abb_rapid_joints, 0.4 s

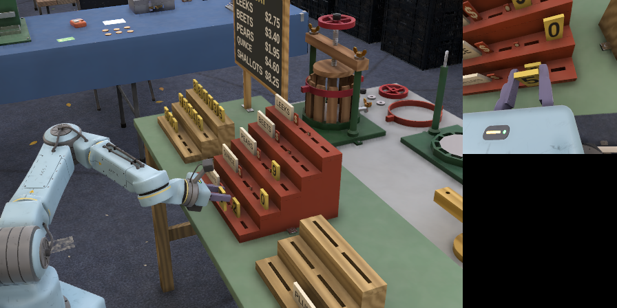R joints -32 84 -91 139 -5 -78 -63, 504 -254 100, 70 -61 -37, -65 -76 0, 33. Torso joints 433. Base. Camera -555 -861 893, 77 42 -48, 47 -88 -3
MoveAbsJ [-32.4,83.7,-91.1,138.5,-5.1,-77.5,-62.7], vmax, fine, tool0;
g_MoveTo 32.9;
Set_torso [432.8];
Set_base [0.0,0.0,0.0];

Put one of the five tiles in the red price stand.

MoveAbsJ [-21.9,84.7,-87.4,134.0,1.0,-83.7,-64.2], vmax, fine, tool0;
g_MoveTo 0.2;
Set_base [-0.1,-0.1,0.0];
